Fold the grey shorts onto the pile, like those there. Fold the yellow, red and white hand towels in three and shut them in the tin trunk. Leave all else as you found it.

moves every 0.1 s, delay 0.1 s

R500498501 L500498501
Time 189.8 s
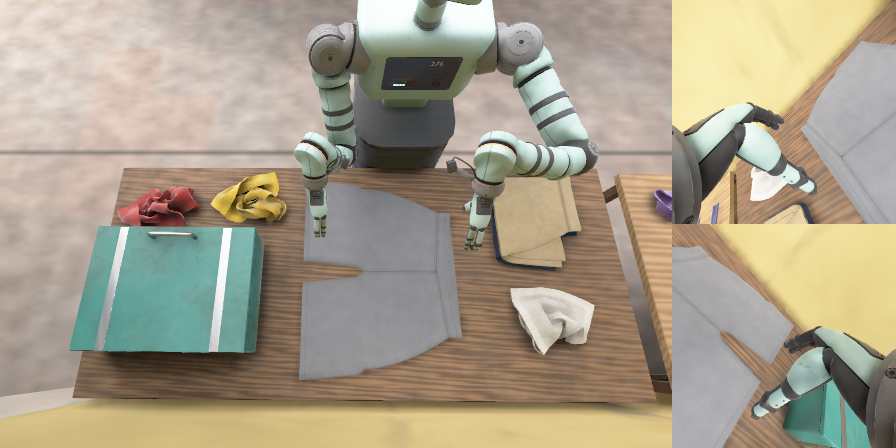C570 R487730337500600500499500400081t513490603i518589604m503590605e502746397 L576706321500600500500500600081t513510603i518411604m503410605e641694362

L506499505500499500500
L515499510500497500500
L525499514500495500500
L533499518500494500500
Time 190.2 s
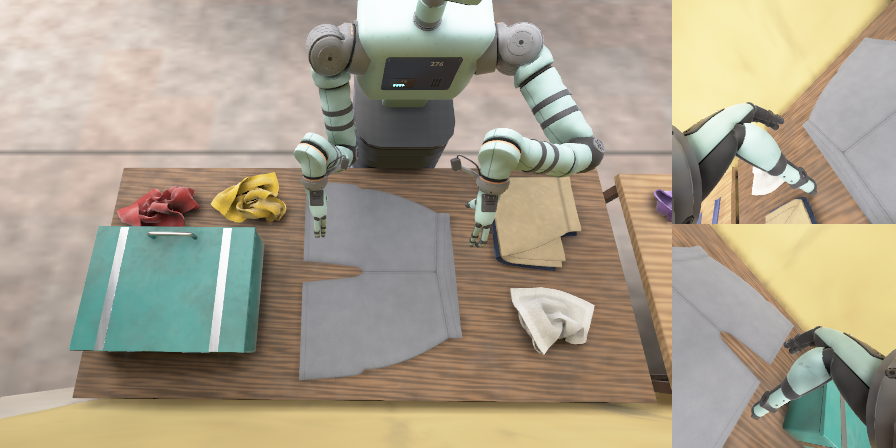C570 R487730337500600500499500400081t513490603i518589604m503590605e503746396 L582707325500600500496500600081t513510603i518411604m503410605e648692365

L537499520500493500500e532495521
L537499520500493500500e531495523
L537499520500493500500e531494526
L537499520501492499500e530493528
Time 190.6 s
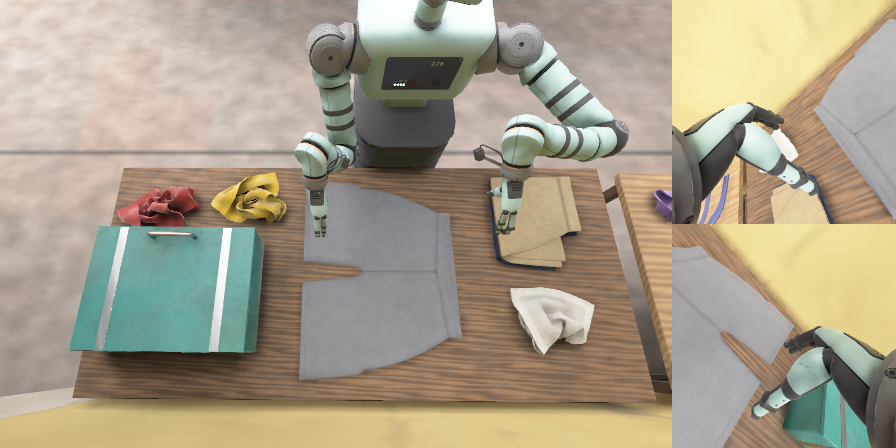C570 R487730337500600500499500400081t513490603i518589604m503590605e503746396 L598707333499600499486501599081t513510603i518411604m503410605e663689376

L537499520501492499500
L537499520501493500500
L537500520501493500500
L537499520500493499500e524494539
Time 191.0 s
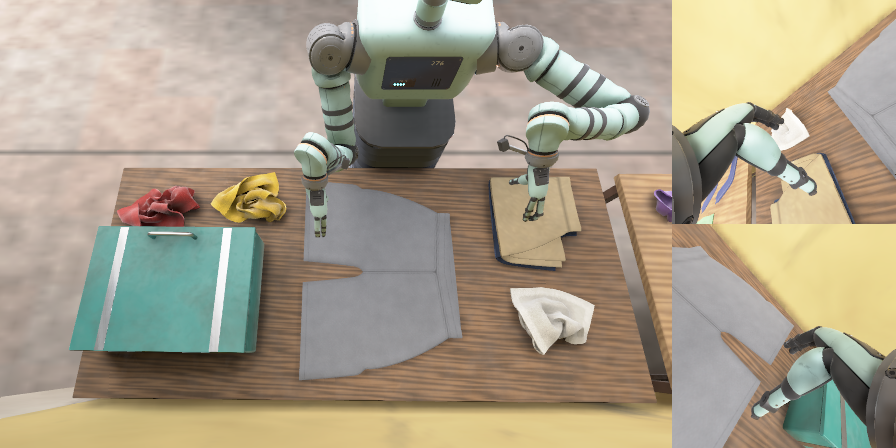C570 R487730337500600500499500400081t513490603i518589604m503590605e502746397 L613707340499600500476500597081t513510603i518411604m503410605e672687387

L537499520500493499500e520493541
L536500520501492500500e520492545
L534499519500493500500
L532499518500494499500
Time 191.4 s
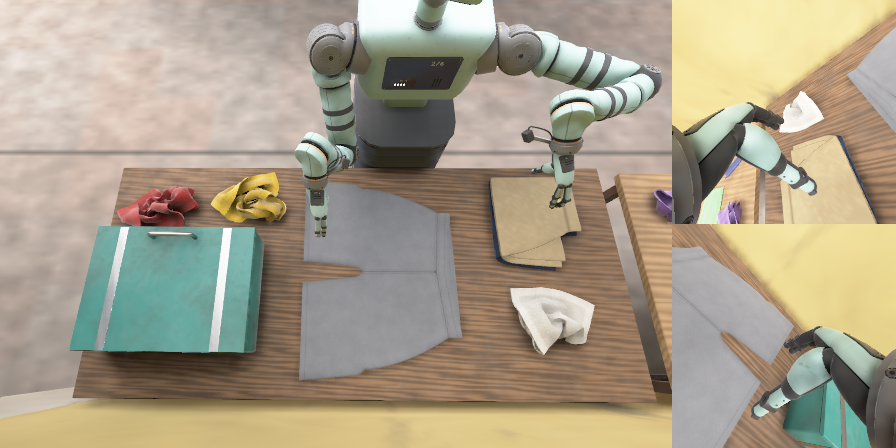C570 R487730337500600500499500400081t513490603i518589604m503590605e503746396 L631707349499600500465500594081t513510603i518411604m503410605e684682411

L528499516500494499500e506500533
L521499512501495499500e505508523
L513499507
L505499503500499499500
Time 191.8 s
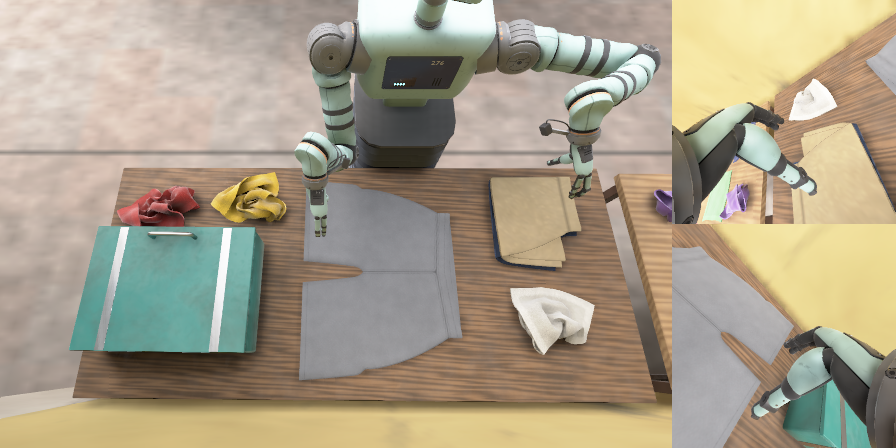C570 R487730337500600500499500400081t513490603i518589604m503590605e502746397 L641707354500600500459500591081t513510603i518411604m503410605e686683421

hold
hold
hold
hold
L499498502
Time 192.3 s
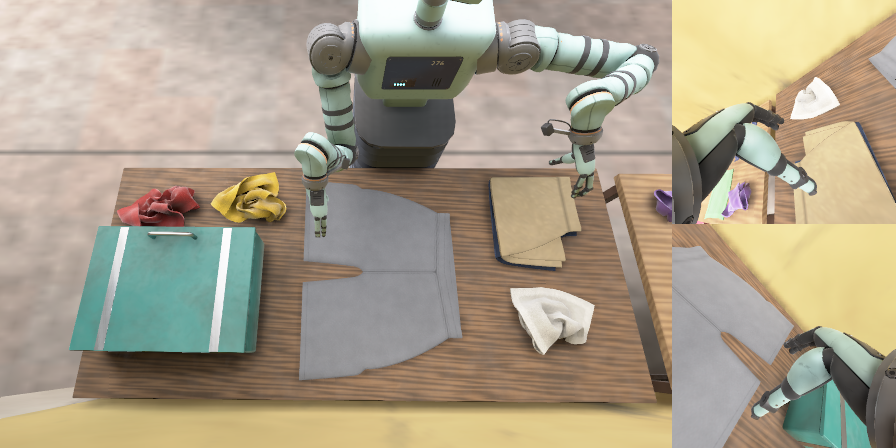C570 R487730337500600500499500400081t513490603i518589604m503590605e502746397 L641708354500600500459500591081t513510603i518411604m503410605e686684423

L498497502
L497497502
hold
hold
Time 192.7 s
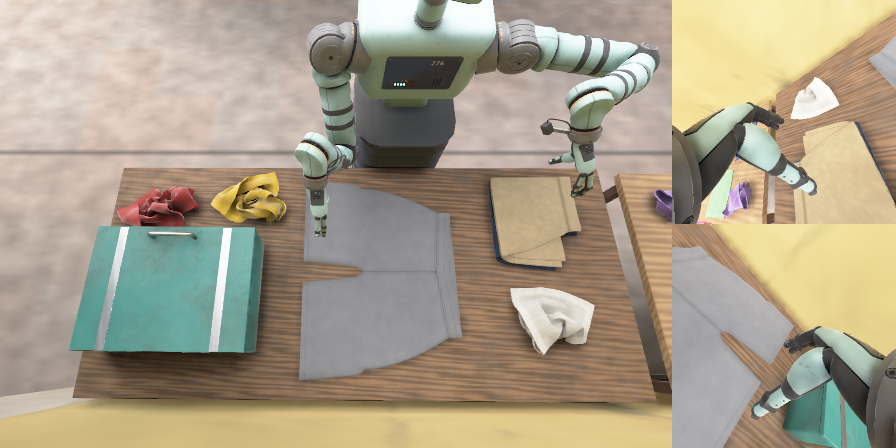C570 R487730337500600500499500400081t513490603i518589604m503590605e502746397 L641707355500600500459500591081t513510603i518411604m503410605e686683422

hold
R499502504500496500500t500505501i500495501m500495500 L494501496500503500500t500495501i500505501m500505500
R499505507500492500500t500510501i500490501m500489500e491506507 L488503489500506500500t500490501i500510501m500511500
R498508509500489500500t500511501i500488501m500488500e483509511 L484505484500509500500t500489501i500512501m500512500
R498510511500486499500t500509500m500493500e478509515 L481506481500511500500t500491500m500507500
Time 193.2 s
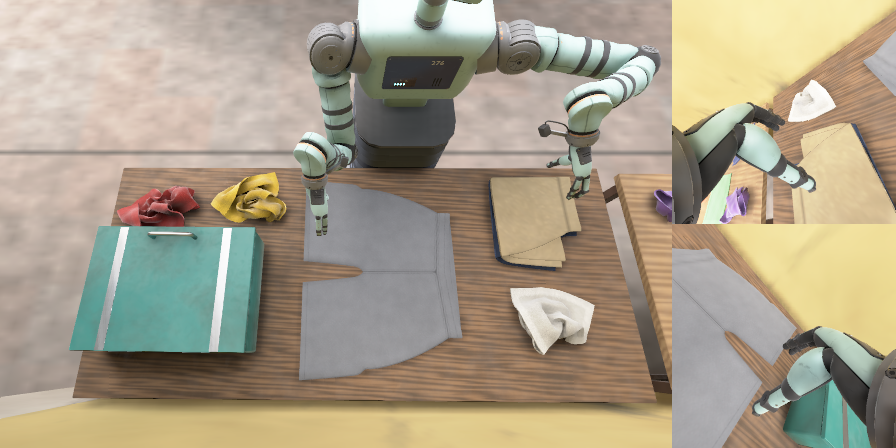C570 R487732339499600500507500400073t513496605i518581606m503582605e498748400 L638709351500600500464500593073t513504605i518419606m503418605e685685417

R498511512500485499500t500510501i500495501m500498500e474509517 L480507481500512500500t500490501i500505501m500502500
R498510512500485500500t500501500i500499500m500498500e472508517 L479507482499512501500t500499500i500501500m500502500
R498510512500485500500t500505500i500498500e473506517 L480507484499512501500t500495500i500502500
R499509512500485499500t501517499i500490500m500493500e475504517 L481507485499512500500t501483499i500510500m500507500
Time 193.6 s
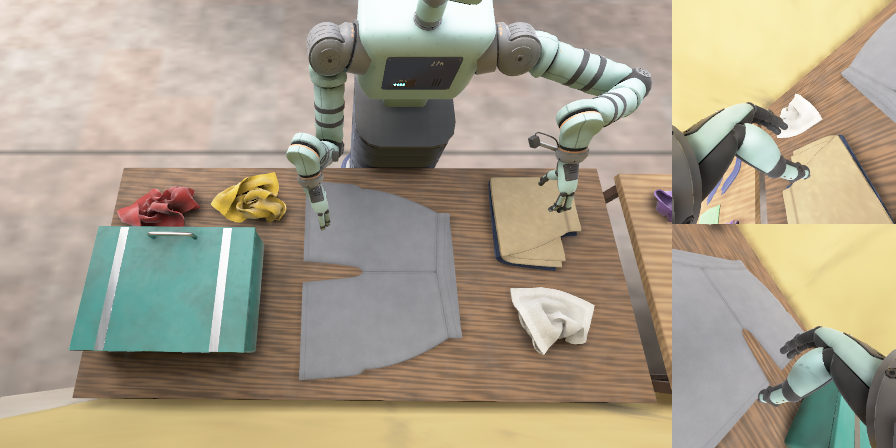C570 R487737344499600500530500405059t513504605i518575606m503577605e487752407 L629713342500600500482500598060t513496605i518425606m504423605e681694406

R498509512500485499500t500500499i500499500m500497500e476503516 L481507486499512500500t500500499i500501500m500503500
R498508512500485499500t500507500i500495500m500495500e476502515 L481507487500512500500t500493500i500505500m500505500
R498508511500485499500t499491500i500504499m500501500e476500515 L482508488500512500500t499509500i500496499m500499500
R498507511500485500500m500501500e477498514 L483508490499512501500m500499500
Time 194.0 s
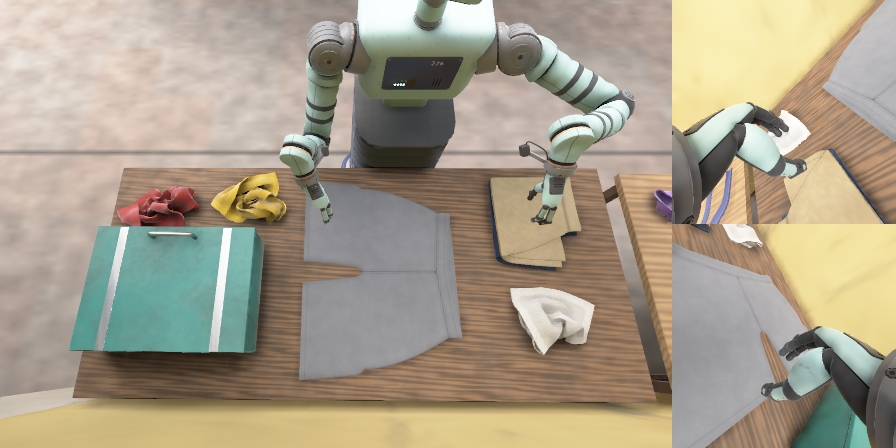C570 R486742349500600500551500414047t513511605i518570606m503572605e476753415 L621717336500600501500499600048t513489605i518430606m504428605e676703399

R499505512500485500500e477497513 L483508493499512501500
R499504512500485500500e476496512 L483507495500512500500
R499503512500485499500e477495511 L484507497500512500500
R498503512500486499500 L485508498499512500500
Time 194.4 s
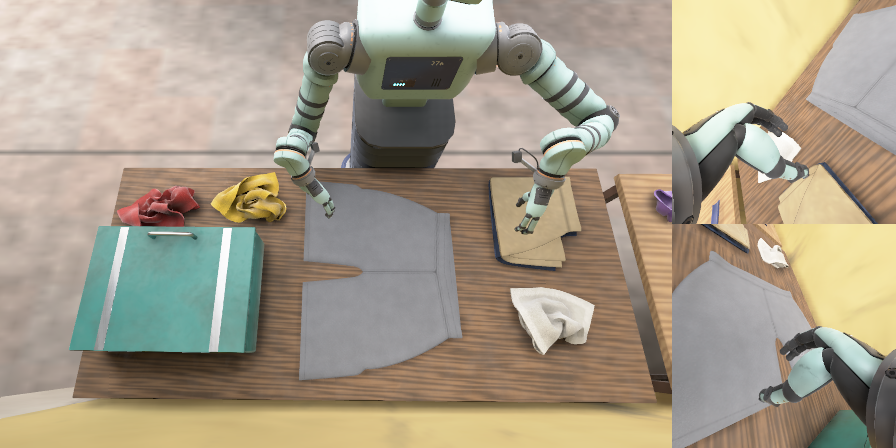C570 R486744353500600500569500428056t512505605i518574605m503574605e466751420 L614721333500600501519500598056t512495605i518426605m504426605e671710395

R498502512500489500500 L485508500499513500500
R499500511500491500500 L485508501500514500500
R499500511500492500500 L486508502500515500500e490515498
R499501512500492500500 L486508502500515501500
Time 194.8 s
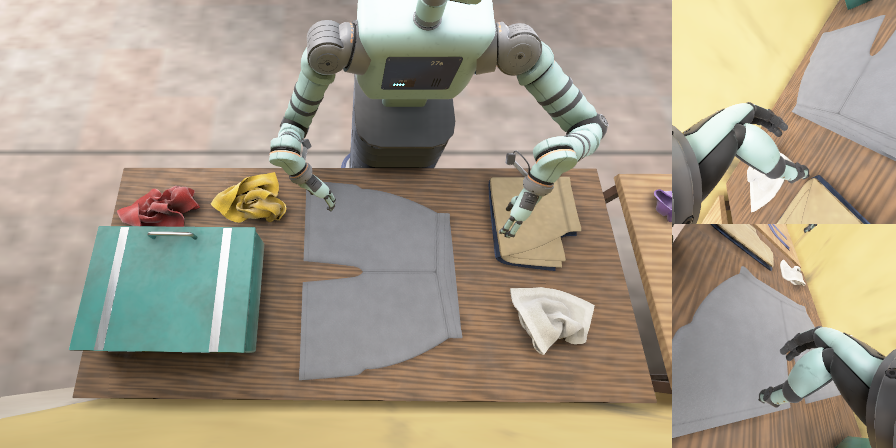C570 R486745357500600499579500439056t512505605i518574605m503574605e462750423 L608724332500600500536500593057t512495605i518426605m504426605e668714394

R499500512500492500500 L485508503500515501500
R498500512501492500500 L485508503500515500500
R498501512501492500500 L486508504500515500500
R498500511500492500500 L486508505499515500500
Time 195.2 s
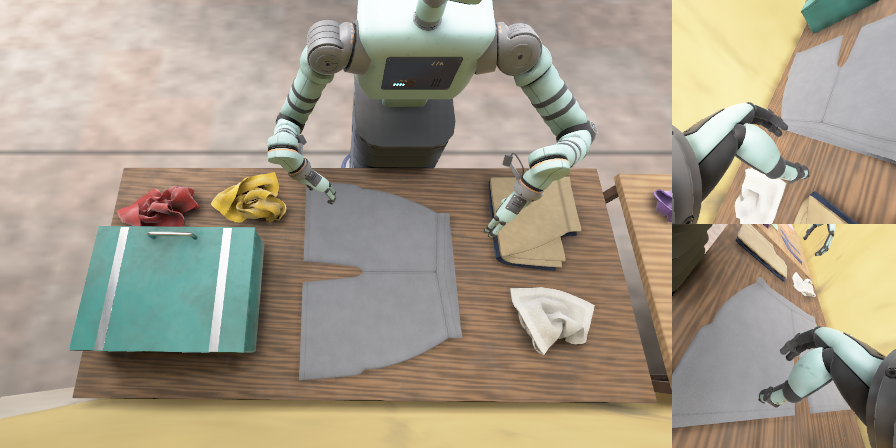C570 R485746363500600500587500451056t512505605i518574605m503574605e458749427 L601729333500600500559500581057t512495605i518426605m504426605e663720394

R498500511500492500500 L487508505499515500500e490511499
R498500512500492500500 L487508506500515500500e490510498
R499500512500492500500e490495508 L487508507500514500500e492508499
R499500512500492499500e488494509 L487508508500514500500e492508499
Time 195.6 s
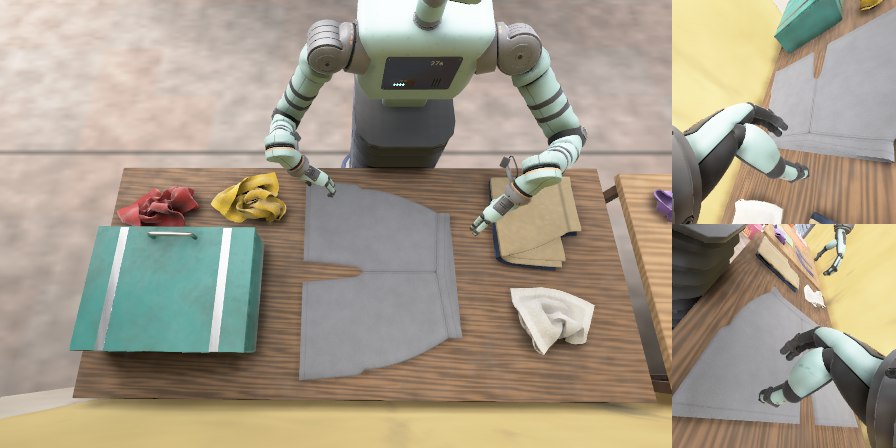C570 R484747368500600500593500462056t512505605i518574605m503574605e454747431 L595733335500600500576500565057t512495605i518426605m504426605e659724393

R498500512500492500500e490495508 L488509509500515500500
R498500512500492500500e493496506 L488509510500515500500
R498499512500492500500e494496506 L488508511500515500500
R498499511500492500500 L488508512500515500500
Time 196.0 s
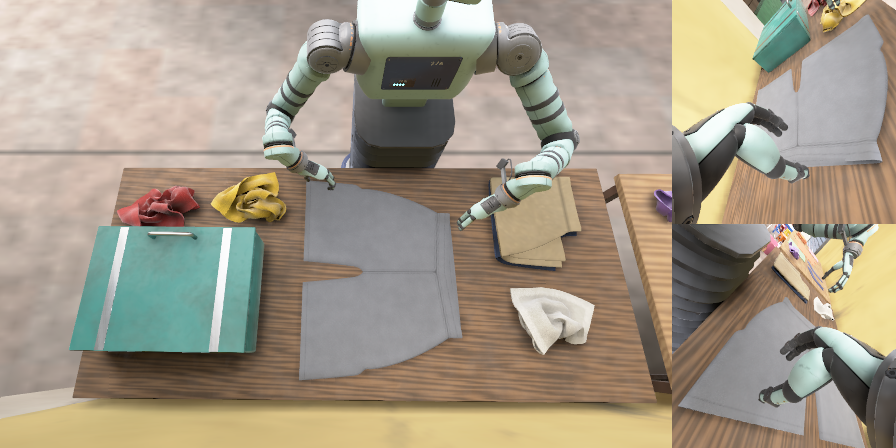C570 R484747373500600500597500474056t512505605i518574605m503574605e451745435 L589738339500600500589500546057t512495605i518426605m504426605e656728393

R498499511500492500500 L489509513500515500500
R498499512501492500500 L489509514500515500500
R498499512500492500500 L489508516500515501500
R498500512500492500500 L490508517500514500500
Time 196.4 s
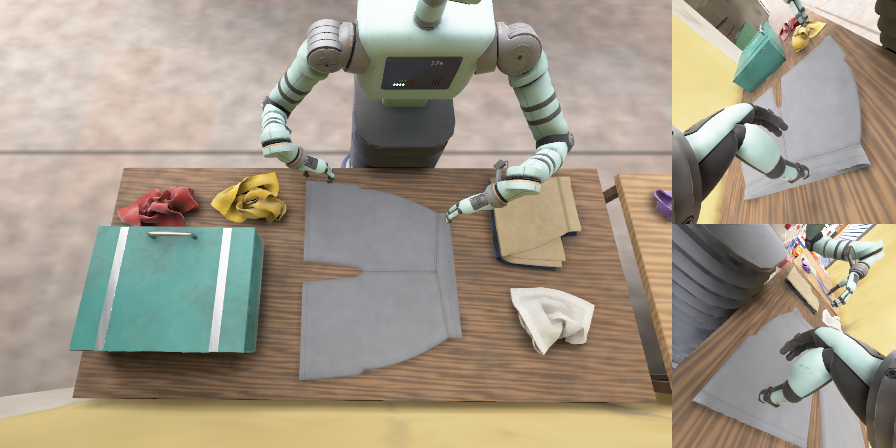C570 R483747378500600500599500486056t512505605i518574605m503574605e448743438 L584742344500600500597500525057t512495605i518426605m504426605e654730394

R498499511500493500500e490492507 L491508517500514500500
R498499510500494500500e489491506 L492508516501513500500
R498499509500494500500 L494506514501510500500
R499499506500496500500 L495504511500507500500
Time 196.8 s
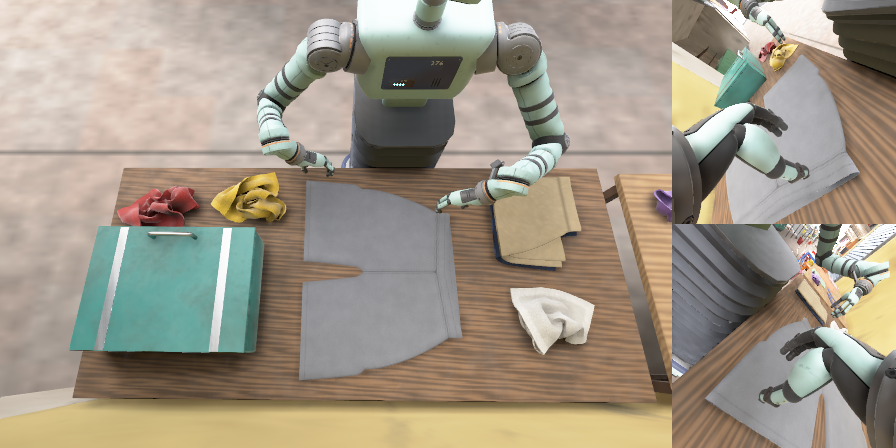C570 R482748382500600500600500496056t512505605i518574605m503574605e444740441 L580746351500600500600500505057t512495605i518426605m504426605e653732394

L498501506
L500499502500501500500
hold
hold
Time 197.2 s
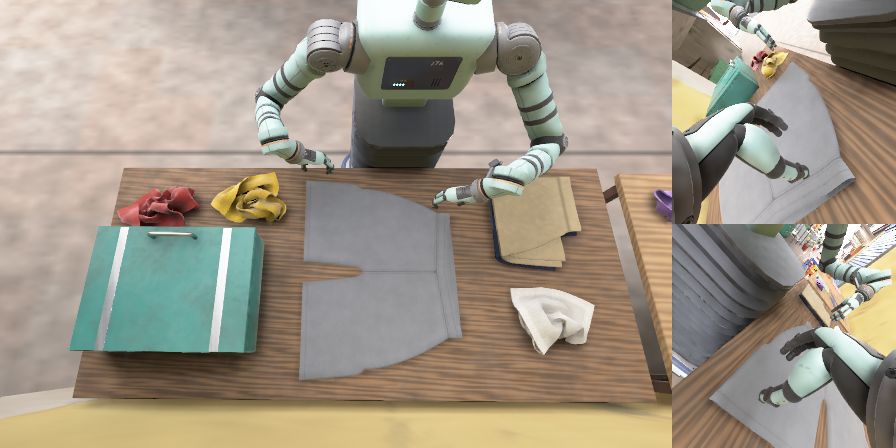C570 R481748383500600500600500499056t512505605i518574605m503574605e444740441 L579747353500600500600500500057t512495605i518426605m504426605e653732394

R500498502500499500500
hold
R500499501500500500500 L501499501
L502499501
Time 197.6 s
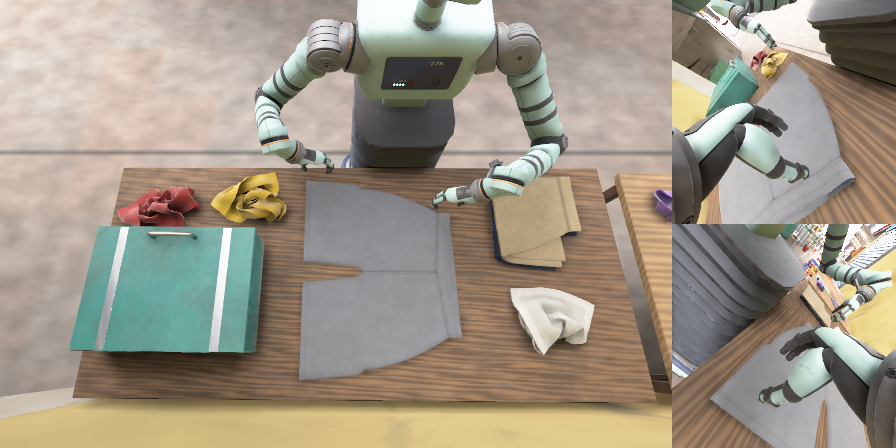C570 R481748383500600500600500500056t512505605i518574605m503574605e443739441 L579747353500600500600500500057t512495605i518426605m504426605e653732394

hold
hold
hold
R501501501e492494501 L500501501e503498498
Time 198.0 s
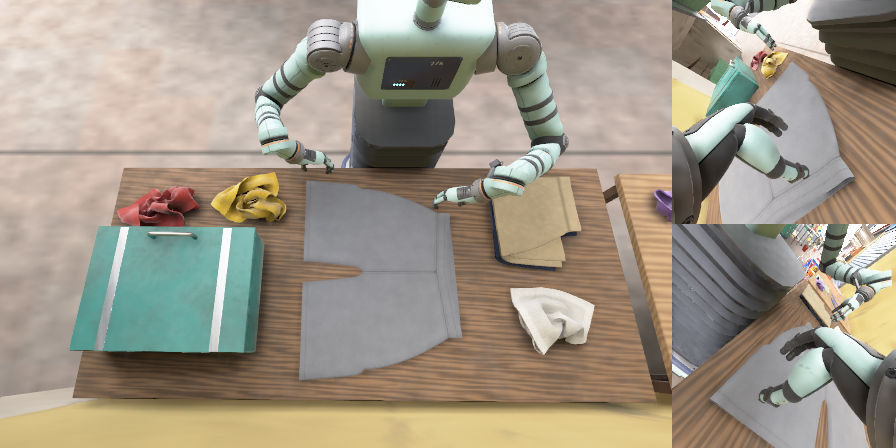C570 R481748383500600500600500499056t512505605i518574605m503574605e443739441 L580747353500600500600500500057t512495605i518426605m504426605e653732394

R501507501e475484505 L500508501e515491493
R500515501501500500500e464478505 L500516501e522489488
R500522500e465479504 L501522500e521494487
R500526500e471481503 L501526500501500501500e517498488
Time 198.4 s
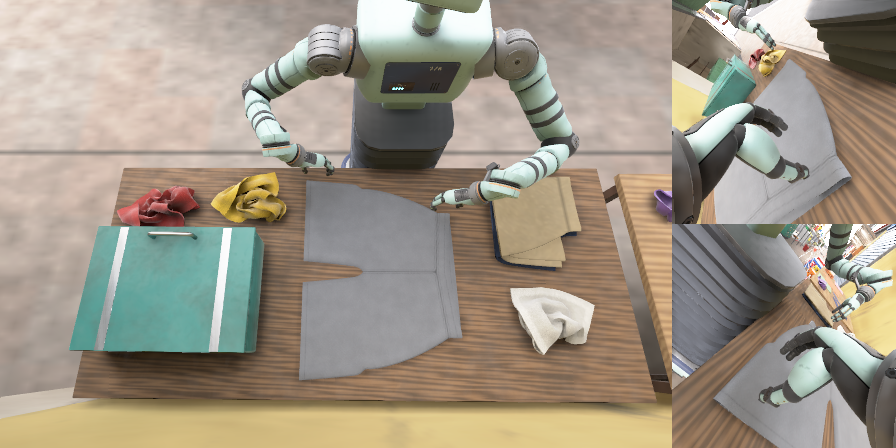C570 R481755383500600501600500499056t512505605i518574605m503574605e431731443 L579755353500600500600500500057t512495605i518426605m504426605e660729390

R500522501e479488501 L501522500e513502489
R500520501e484492498 L500519501e510505489
R500518501e487494497 L500518502e508507489
R500518501e488493496 L501518501e508506489
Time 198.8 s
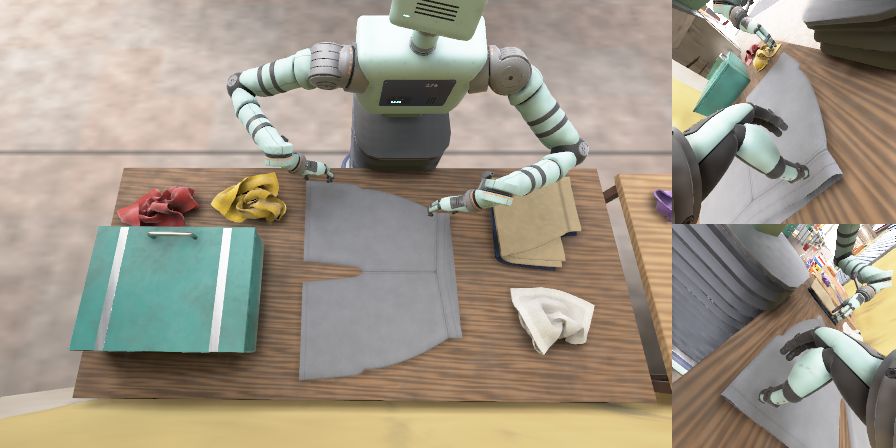C570 R481765383500600501600500500056t512505605i518574605m503574605e423727443 L579765353500600501600500500057t512495605i518426605m504426605e665731386

R501516501e489490495 L501516501e508504488
R501510501499500500500e490488495 L500510501499500500500e508501487
Re493486496 L500502501e506495490
Le502494495
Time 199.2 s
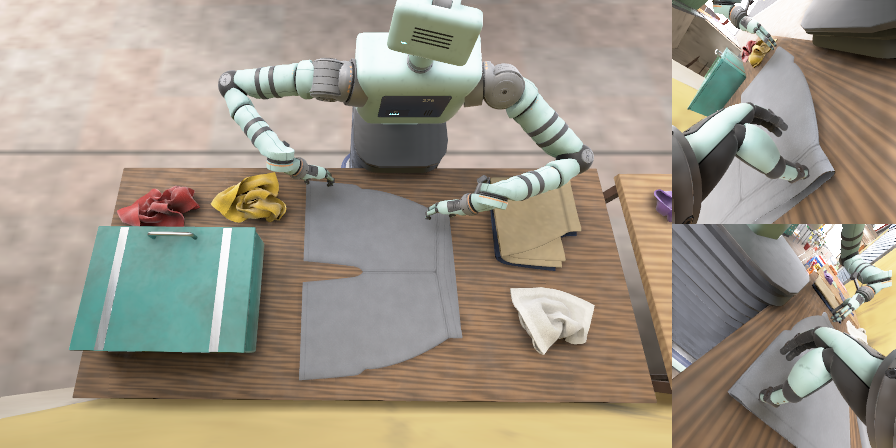C570 R481770383500600500600500499056t512505605i518574605m503574605e419722441 L580770353500600500600500500057t512495605i518426605m504426605e669731381

L501497502
hold
hold
R501504501 L499505500
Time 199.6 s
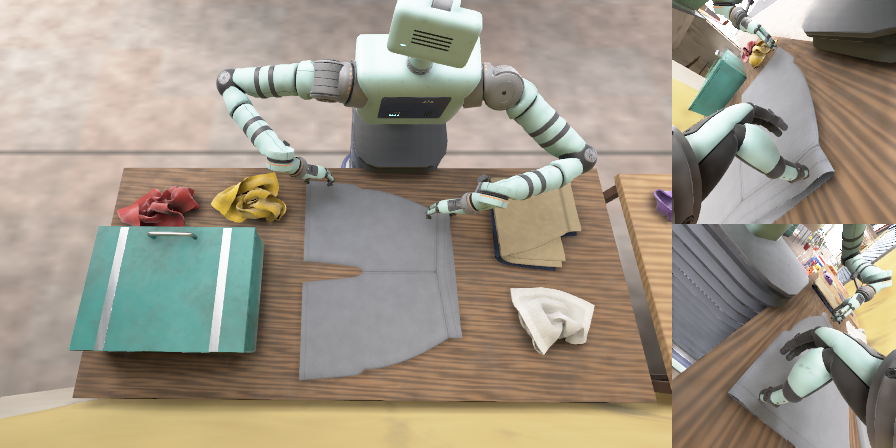C570 R481770383500600500600500500056t512505605i518574605m503574605e419721441 L580770353500600500600500500057t512495605i518426605m504426605e669730381

R502509502 L498510500
R502510503 L497511501500501500500
R502510503 L497511501
R501510503 L498511500
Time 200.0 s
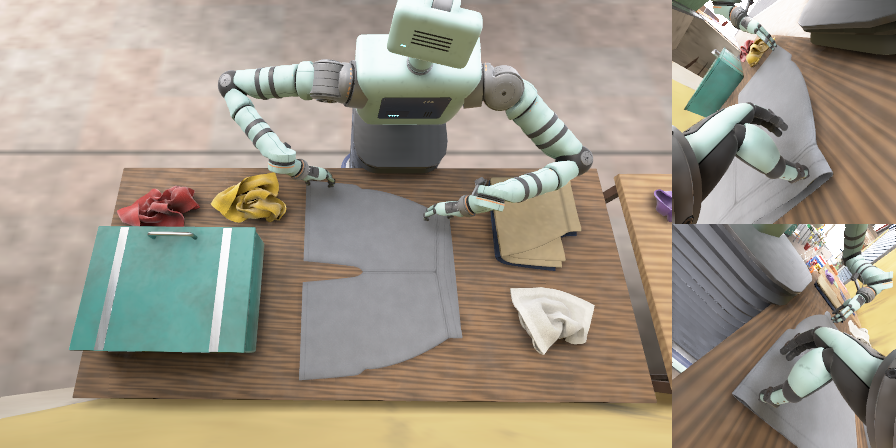C570 R482774384500600500600500500056t512505605i518574605m503574605e419723441 L579774353500600500600500499057t512495605i518426605m504426605e668732381

R501509502 L498510500
R501505502 L499506501
R501501501
hold
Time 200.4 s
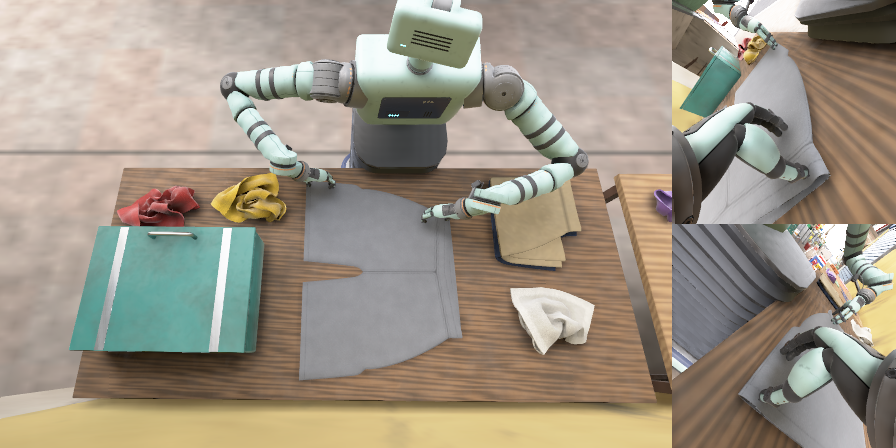C570 R482778384500600500600500500056t512505605i518574605m503574605e420726442 L578778353500600500600500499057t512495605i518426605m504426605e667735381

L500499501
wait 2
R500498502
hold
R500498501
hold
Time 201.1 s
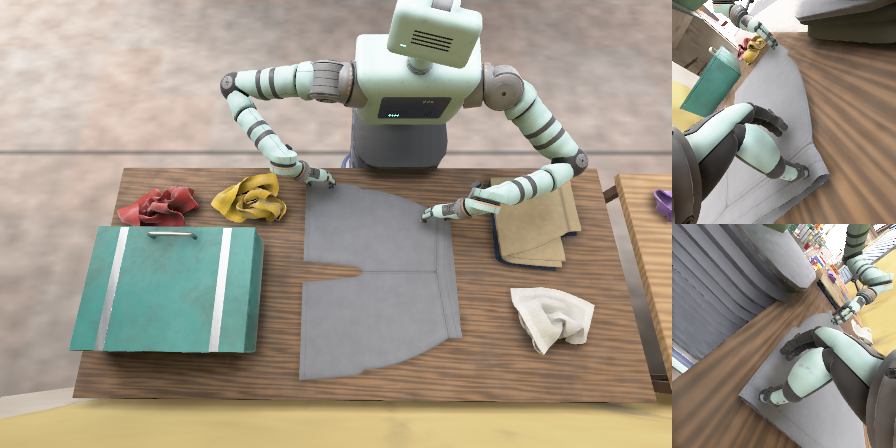C570 R482777384500600500600500500056t512505605i518574605m503574605e420726442 L578778353500600500600500499057t512495605i518426605m504426605e667735381

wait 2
R500500501 L500500501
R501501501
R501501501 L501500501
R500501501 L501500501
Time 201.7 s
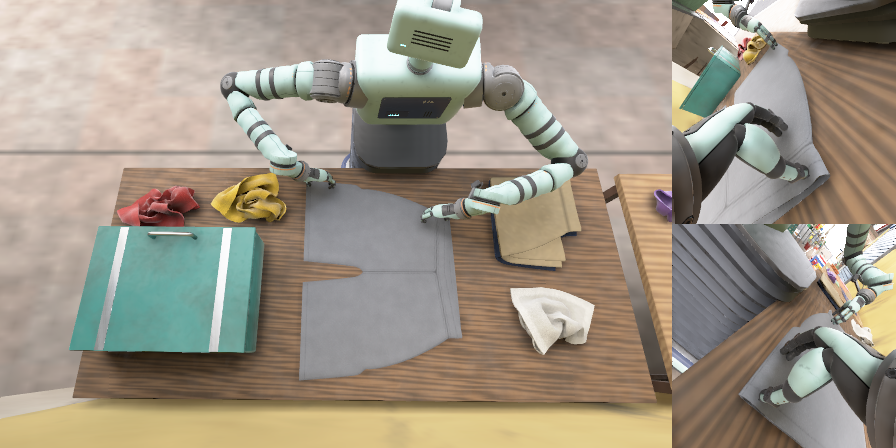C570 R482778384500600500600500500056t512505605i518574605m503574605e420726442 L578778353500600500600500499057t512495605i518426605m504426605e667736381

R500501501
R500501501 L500500501
R501501501
R501501501 L500500500
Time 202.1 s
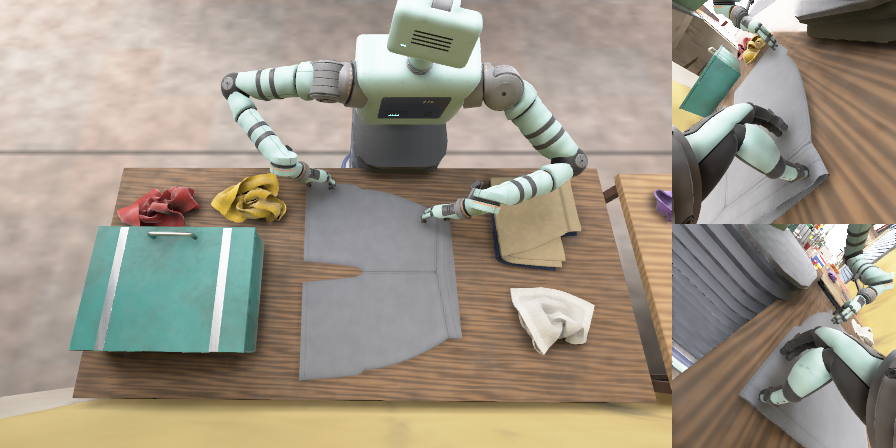C570 R482779384500600500600500499056t512505605i518574605m503574605e420727442 L578779353500600500600500499057t512495605i518426605m504426605e667736382

R500501501
R500501501 L501500501
R500502501t501500500
R500502501 L500500501
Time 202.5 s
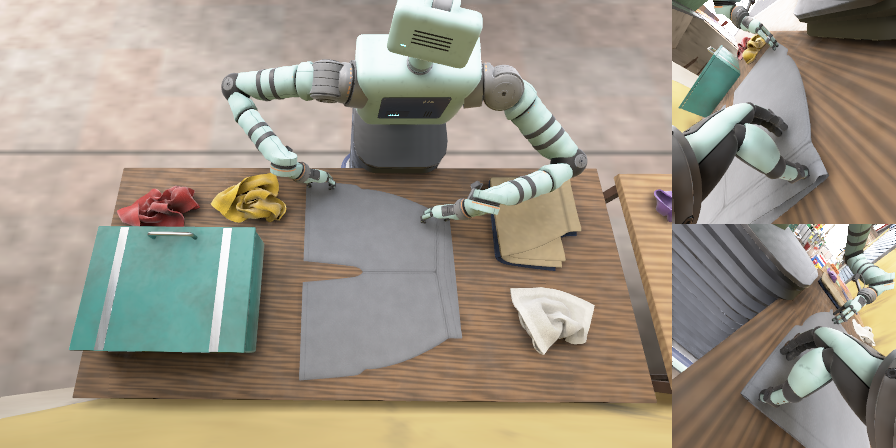C570 R482780384500600500600500499057t512505605i518574605m503574605e420727442 L578779353500600500600500499057t512495605i518426605m504426605e667736382

R500502501
hold
hold
Rt501501500
Lt501500500
L500500501
Rm500501501
Rt502502500
hold
Lt501500499
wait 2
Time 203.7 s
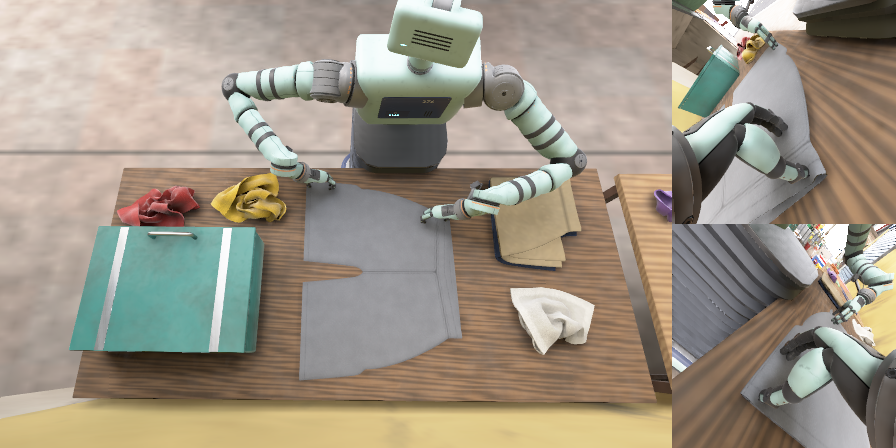C570 R483780384500600500600500500057t513504604i518574605m504574605e420728442 L578780353500600500600500499057t513496604i518426605m504426605e666736382

R500501501t501506500i500494500m500495501 Lt500494500i500506500m500505500
R501501501t500506500 L498500500t500493501
R502502501t500506500m500495500 Lt500493501i500506500m500505500
R502502501t500505500i500495500m500495500 L498499501t500494500i500505500m500505500
R502501501t500505500i500495500m500495500 L497500501i500505500m500505500
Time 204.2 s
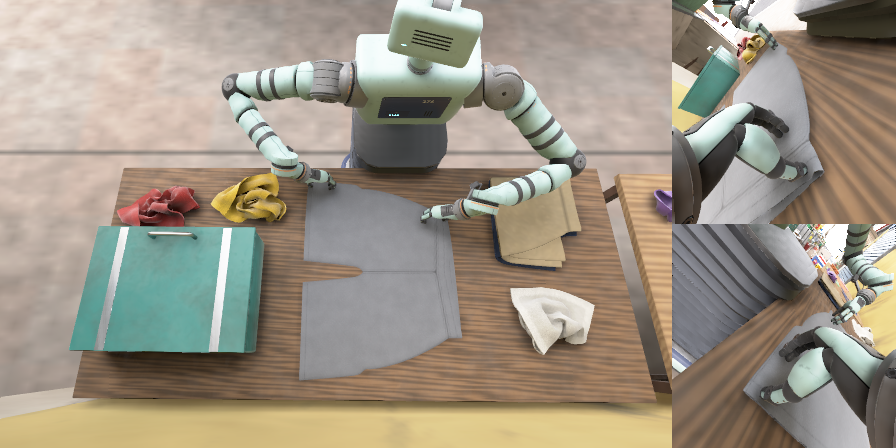C570 R483780384500600500600500500049t513508604i518568605m504571605e420728442 L577780353500600500600500499048t512491604i518432605m504430605e666737381

R502501501t500505500i500495500m500495500 Lt500496500i500505500m500505500
R502502501t500505500i500495500m500495500 L498500500t500496500i500505500m500505500
R502501501t500505500i500495500m500495500 L497501501t500495500i500505500m500505500
R502501501i500495500 L497501501i500505500m500505500
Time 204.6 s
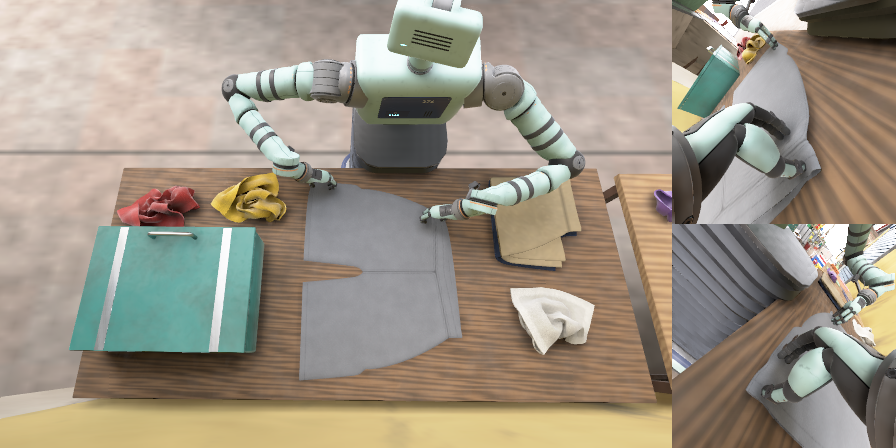C570 R484780384500600500600500499041t512510604i518563605m503566605e420728441 L576780353500600500600500499039t512488604i518437605m504435605e665737380

R503502501t500505500i500495500m500495500 Lt501495500i500505500m500505500
Ri500495500 L498501500t501495500i500505500m500505500
R502501501t501505500i500495500m500496500 L498501500i500505500m500505500
R502501500t501505500i500495500m500496500 L498501501t500495500i500505500m500506500
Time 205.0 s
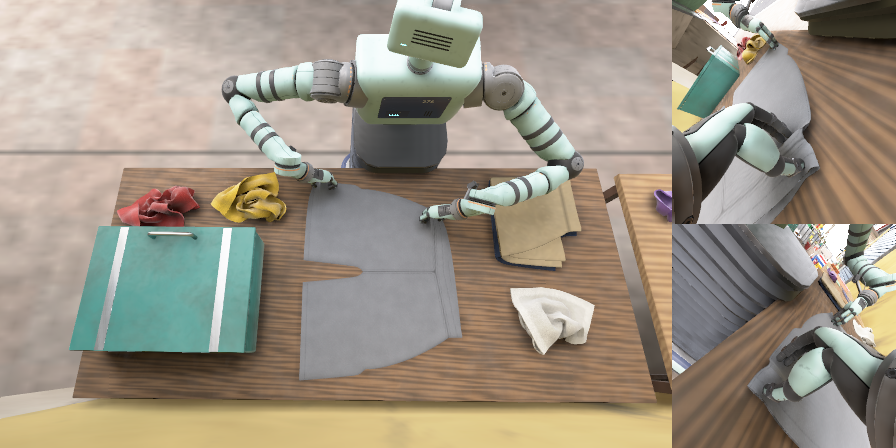C570 R485780384500600500600500499034t512513604i518559605m503562605e420728440 L575780353500600500600500499032t512486604i518443605m504440606e664738380

R503501500t501505500i500494500m500496500 L498501501t500495500i500505500m500506500
R503502501t501505500i500494500m500496500 L498502500t500495500i500506500m500506500
R502502501t500505500i500494500m500496500 L498502500t501494500i500506500m500506500
R502501501t500505500i500494500m500496501 L498501501i500506500m500506500
